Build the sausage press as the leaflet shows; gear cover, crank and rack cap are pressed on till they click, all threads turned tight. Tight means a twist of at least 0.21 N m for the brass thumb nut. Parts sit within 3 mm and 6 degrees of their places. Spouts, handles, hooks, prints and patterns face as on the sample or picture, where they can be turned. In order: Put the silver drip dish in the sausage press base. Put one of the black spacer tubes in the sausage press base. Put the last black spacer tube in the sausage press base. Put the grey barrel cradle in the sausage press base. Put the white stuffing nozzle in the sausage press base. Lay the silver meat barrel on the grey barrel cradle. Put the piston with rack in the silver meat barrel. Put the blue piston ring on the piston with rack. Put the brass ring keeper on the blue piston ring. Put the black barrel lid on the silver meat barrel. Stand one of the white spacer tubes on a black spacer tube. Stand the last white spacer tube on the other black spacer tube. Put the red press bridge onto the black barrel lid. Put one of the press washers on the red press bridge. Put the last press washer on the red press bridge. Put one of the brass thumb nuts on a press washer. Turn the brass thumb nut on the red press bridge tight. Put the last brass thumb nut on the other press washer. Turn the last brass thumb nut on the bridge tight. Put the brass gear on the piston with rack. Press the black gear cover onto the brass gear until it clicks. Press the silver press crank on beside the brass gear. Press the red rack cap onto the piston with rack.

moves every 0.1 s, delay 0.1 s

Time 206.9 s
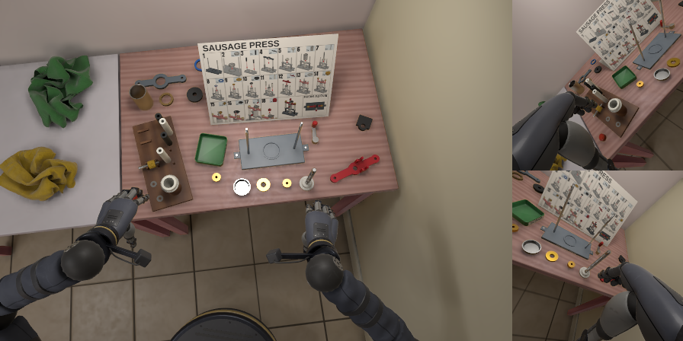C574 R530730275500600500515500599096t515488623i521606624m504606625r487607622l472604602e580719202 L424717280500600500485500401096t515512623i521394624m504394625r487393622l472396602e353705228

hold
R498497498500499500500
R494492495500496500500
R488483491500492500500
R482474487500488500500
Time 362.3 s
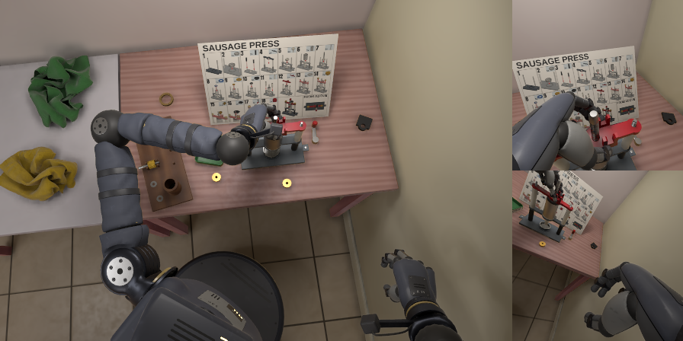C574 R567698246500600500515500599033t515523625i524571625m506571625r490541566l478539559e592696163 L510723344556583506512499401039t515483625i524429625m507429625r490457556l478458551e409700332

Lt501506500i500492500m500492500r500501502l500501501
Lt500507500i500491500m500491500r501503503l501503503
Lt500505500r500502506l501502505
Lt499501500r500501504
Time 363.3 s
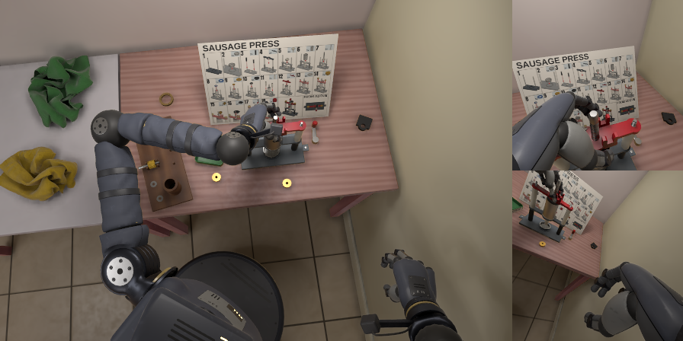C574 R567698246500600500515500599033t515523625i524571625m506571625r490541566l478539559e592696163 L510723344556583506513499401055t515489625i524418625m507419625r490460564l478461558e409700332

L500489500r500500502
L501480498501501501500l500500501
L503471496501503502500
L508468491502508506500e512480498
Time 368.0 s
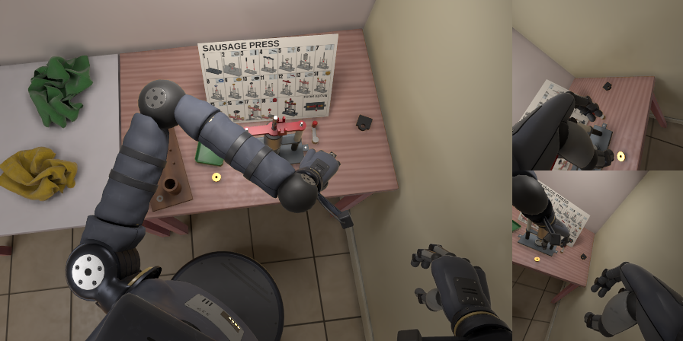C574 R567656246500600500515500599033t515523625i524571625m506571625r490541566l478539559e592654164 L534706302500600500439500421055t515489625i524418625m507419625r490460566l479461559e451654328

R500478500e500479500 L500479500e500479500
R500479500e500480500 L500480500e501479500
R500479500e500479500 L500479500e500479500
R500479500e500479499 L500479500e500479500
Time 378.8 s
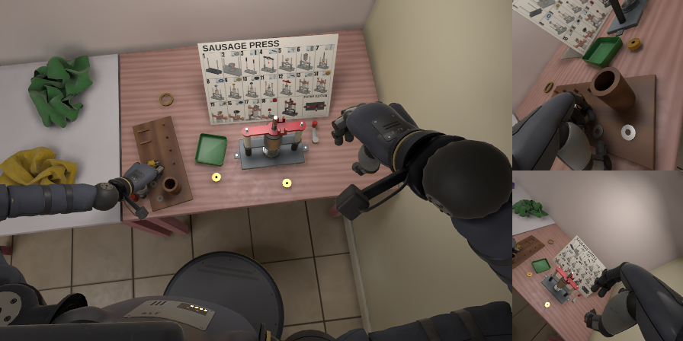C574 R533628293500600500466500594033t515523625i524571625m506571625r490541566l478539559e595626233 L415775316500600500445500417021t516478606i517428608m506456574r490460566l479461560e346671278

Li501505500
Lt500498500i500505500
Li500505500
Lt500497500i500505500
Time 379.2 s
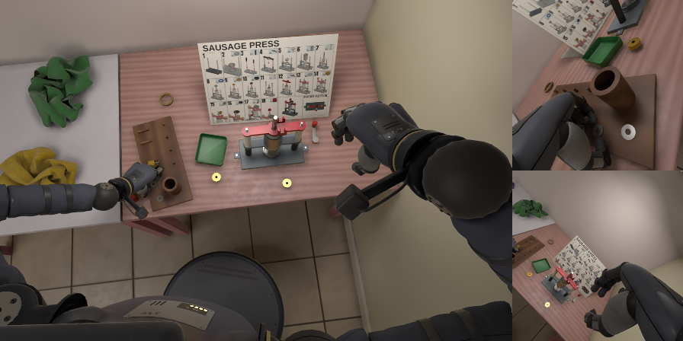C574 R533628293500600500466500594033t515523625i524571625m506571625r490541566l478539559e595626233 L415775316500600500445500417014t517474606i517435608m506456574r490460566l479461560e346671278

Lt500497500i500505500
Lt500496500i500505500
Lt500496500i500505500
Lt501496500i501505500
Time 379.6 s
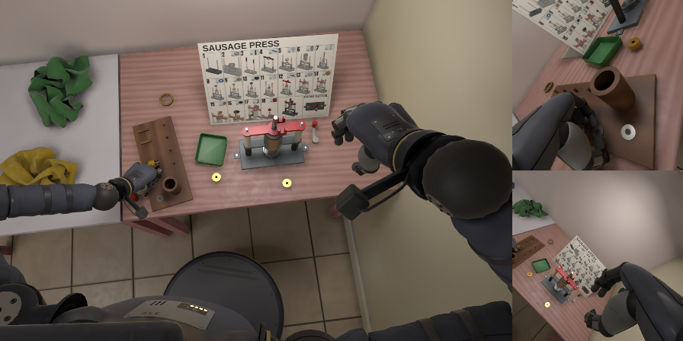C574 R533628293500600500466500594033t515523625i524571625m506571625r490541566l478539559e595626233 L415775316500600500445500417007t517470607i518440608m506456574r490460566l479461560e346671278

Lt500499499i500502499r500500499
Lt501497497i501504497m500500498r500500498l500500498
Lt501494496i501506496m500500497r500500497l501500497
Lm500500497r500500497
Lt500495497m500500497r500500497l501499497
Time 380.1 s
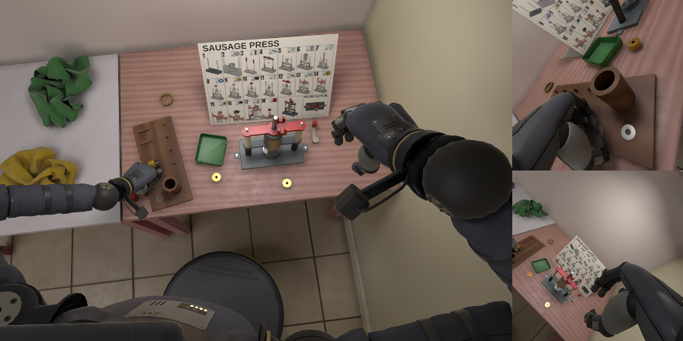C574 R533628293500600500466500594033t515523625i524571625m506571625r490541566l478539559e595626233 L415775316500600500445500417007t518470607i518440608m506456572r490460564l479461558e346671278

Lm500500497r500500497
L500501500m500500497r500500497l500500498
L500500500m500500497r500500497l500500498
L501494501
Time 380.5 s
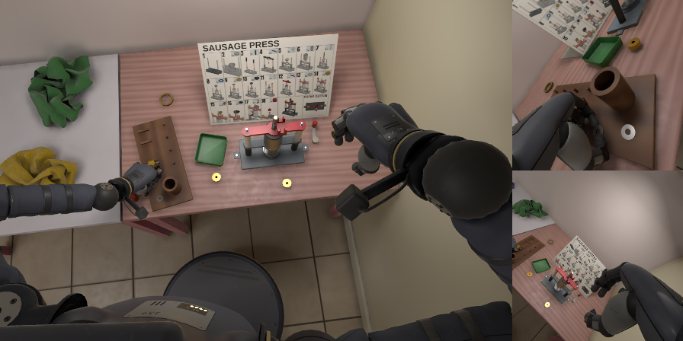C574 R533628293500600500466500594033t515523625i524571625m506571625r490541566l478539559e595626233 L415775316500600500445500417006t518469607i518440608m506456568r490460560l479460555e346671278

L504486502m500500497r500499497l500499498
L510475507e500484509
L516467511e503480514
L522460515m500499498r499499499l500499499e505477516
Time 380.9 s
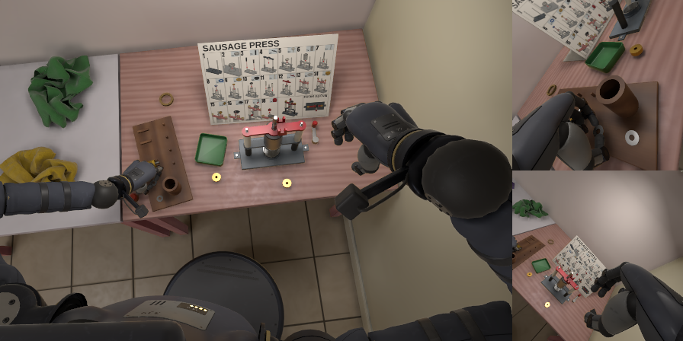C574 R533628293500600500466500594033t515523625i524571625m506571625r490541566l478539559e595626233 L417769317500600500445500417006t518469607i518440608m506456565r490459558l479460553e345667280

L525456516e507476517
L526454517e510474519
L527456517r500499499l500499499e512476519
L530458517e516478520
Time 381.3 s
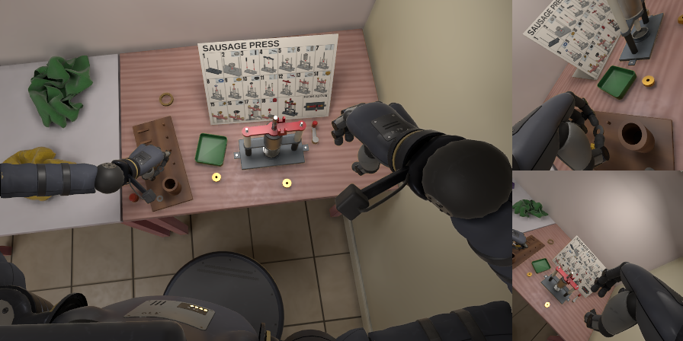C574 R533628293500600500466500594033t515523625i524571625m506571625r490541566l478539559e595626233 L427751323500600500445500417007t518469607i518440608m506455563r490459557l478459552e348657287

L534461516e521479522
L538464516e525481523
L542468515e531485524
L546473514e535488524
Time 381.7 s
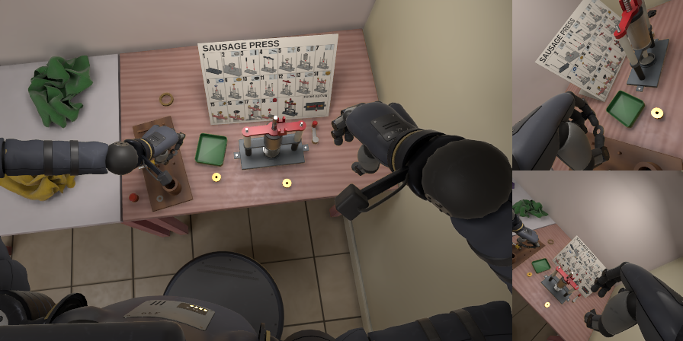C574 R533628293500600500466500594033t515523625i524571625m506571625r490541566l478539559e595626233 L441734330500600500445500417007t518469607i518440608m506455563r490458556l478458551e357648296

L548477513e539490523
L550481512e544491522
L551485511e545495519
L551487511e546497516
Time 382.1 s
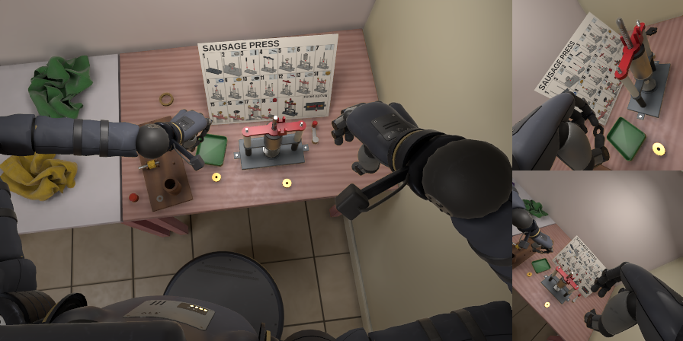C574 R533628293500600500466500594033t515523625i524571625m506571625r490541566l478539559e595626233 L464723336500600500445499417007t518469607i518440608m506455563r490458556l478458551e379643307

L550488510e546496513
L543489508
L535490507
L524493505
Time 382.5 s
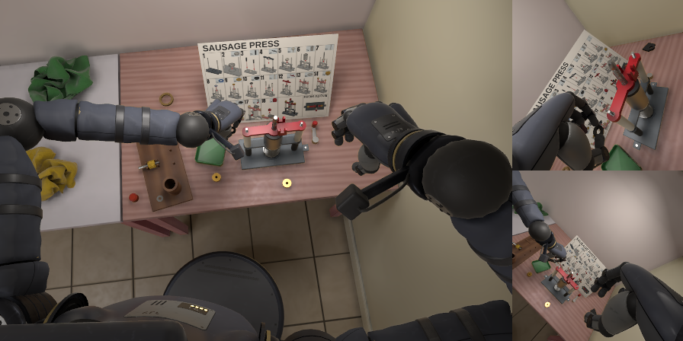C574 R533628294500600500466500594033t515523625i524571625m506571625r490541566l478539559e595626233 L484718340499600499445499417007t518469607i518440608m506455563r490458556l478458551e396642311

L515496503
L507498501
hold
Lt499496497r500499500
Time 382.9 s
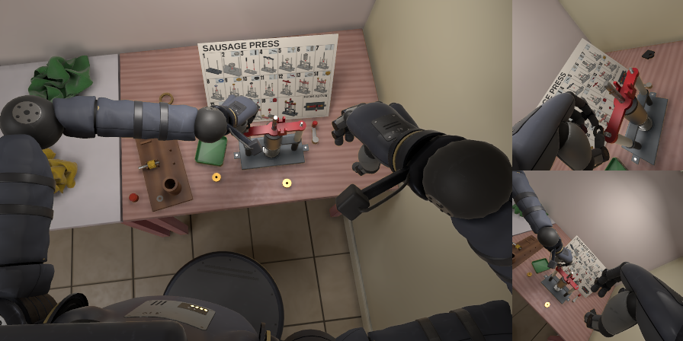C574 R533628293500600500466500594033t515523625i524571625m506571625r490541566l478539559e595626233 L490717341500600500445499417007t518469607i518440608m506455563r490458556l478458551e400642312

hold
L499501500
L499506501
L498510501500500499500
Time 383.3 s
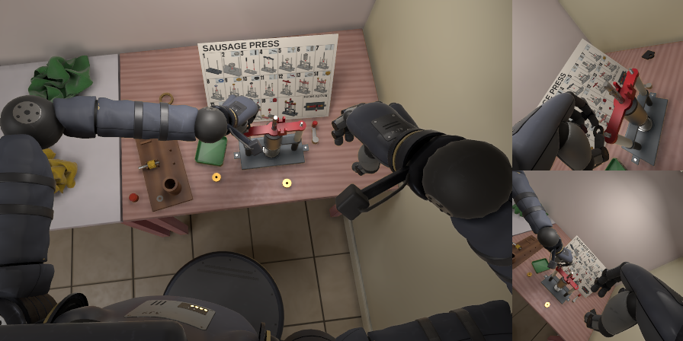C574 R533628293500600500466500594033t515523625i524571625m506571625r490541566l478539559e595626233 L490717341500600500445500417007t517469607i518440608m506455563r490457556l478458551e400643312

L499512501
L499512501e503506500
L500509500e503503500
L500507499e502503500
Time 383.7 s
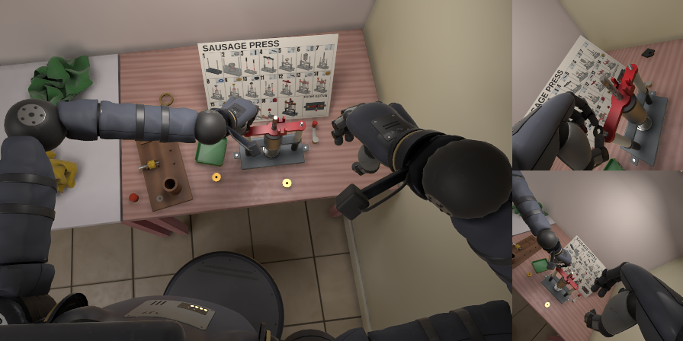C574 R533628294500600500466500594033t515523625i524571625m506571625r490541566l478539559e595626233 L490721341501600500445500417007t517469607i518440608m506455563r490457556l478458551e400645312

L500506500
L499505501
L499503500
L499501500
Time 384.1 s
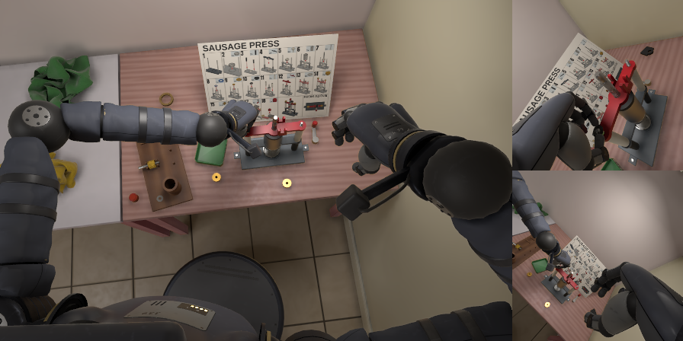C574 R533628293500600500466500594033t515523625i524571625m506571625r490541566l478539559e595626232 L490724341501600500445500417007t517469607i518440608m506455563r490457556l478458551e400647312

hold
hold
Lt500498498i501504498
Lt501500500i500501500
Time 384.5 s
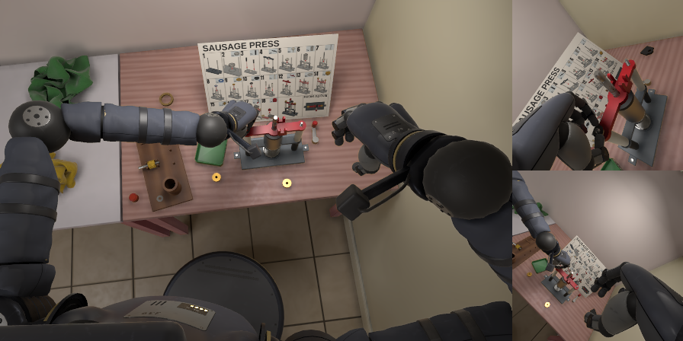C574 R533628293500600500466500594033t515523625i524571625m506571625r490541566l478539559e595626232 L490724341501600500445500417007t518469607i518440608m506455563r490457556l478458551e400647312

Lt500502500i500498500
Lt499503500i499497500
Lt499505500i499494500m500500501
Lt499511501i499488500m500501505r500502504l500500503
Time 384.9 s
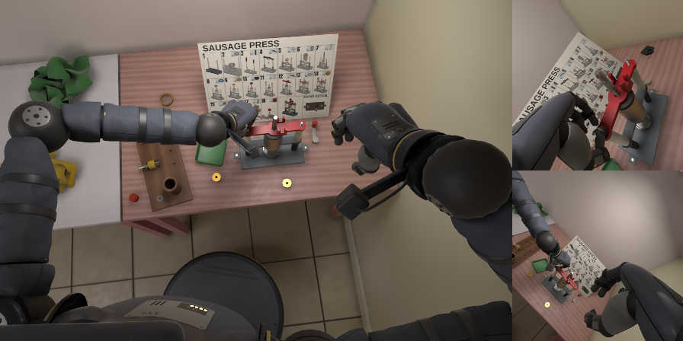C574 R533628293500600500466500594033t515523625i524571625m506571625r490541566l478539559e595626233 L489724341501600500445500417010t517471607i518437608m506455563r490457556l478458551e400647312

Lt499508500i499490499m500502507r500501504l501502505
Lt499505499m500501507r500502507l501503506
Lm500500506l500501503
Lr500501505l500500502
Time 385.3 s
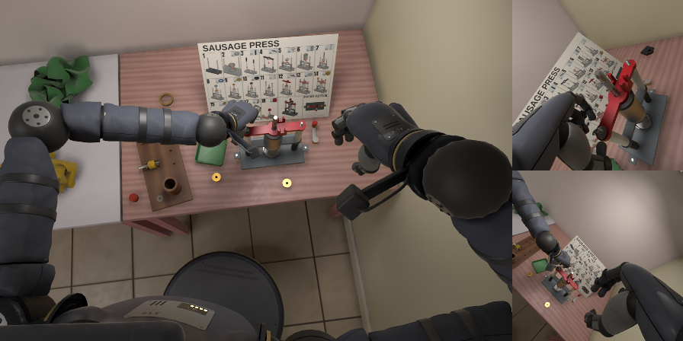C574 R533628293500600500466500594033t515523625i524571625m506571625r490541566l478539559e595626233 L490724341501600500445500417023t516480607i517427607m506457571r490459562l479460556e400647312

Lr500500502l500500502
Lm500500501r500500502
hold
hold
L497498501l501501501
